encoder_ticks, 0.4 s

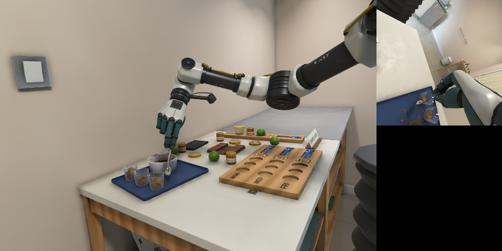R joints 25 61 83 101 -89 -89, 469 -467 131, 34 5 -94, 11 99 10, 0, tips 14 45 124, 23 53 126, 6 53 125, -10 43 56, -22 41 51. Torso joints 334. Base. Camera 431 232 316, -3 -98 -18, -100 4 -7
2331,2746,2991,3198,1040,1031,0,14,45,124,23,53,126,6,53,125,-10,43,56,-22,41,51,334,0,0,2048

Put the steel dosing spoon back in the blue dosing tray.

2294,2780,2984,3236,1057,996,0,17,55,120,22,47,123,6,48,122,-10,44,55,-21,41,51,334,0,0,2048
